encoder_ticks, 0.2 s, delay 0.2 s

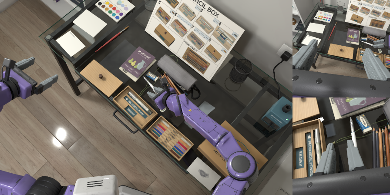R joints 98 23 64 84 98 26 -11, 619 45 811, 37 63 -68, 86 -52 -1, 26. L joints 143 101 85 124 71 91 -20, 439 387 1150, 82 -23 -52, -31 -95 -7, 94. Torso joints 626. Base. Camera 98 -81 2058, 36 11 -93, 31 -95 1
3168,2307,2780,3001,3166,2339,1923,26,3673,3200,3020,3455,2858,3088,1821,94,626,0,0,2048

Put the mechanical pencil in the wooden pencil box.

3110,2296,2828,2914,3202,2332,1844,26,3673,3200,3020,3455,2859,3087,1821,94,626,0,0,2048
